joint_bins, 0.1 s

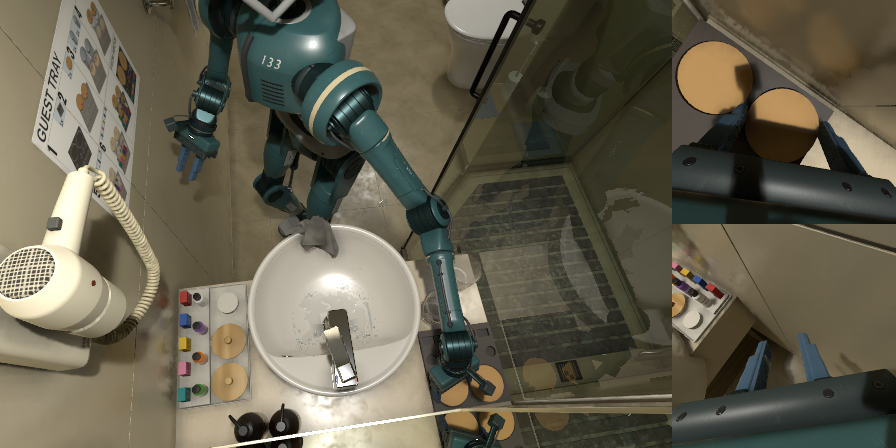R joints 13 13 -51 137 -9 -102 38, 369 -41 982, 66 14 -74, 20 -98 0, 35. L joints -20 50 48 57 38 -65 27, 175 812 837, 9 39 -92, 98 -19 1, 87. Torso joints 465. Base. Camera 458 641 1912, -29 -30 -91, -76 64 3

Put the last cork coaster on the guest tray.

128 128 128 128 128 128 128 82 128 128 128 127 128 129 127 194 128 128 128 128
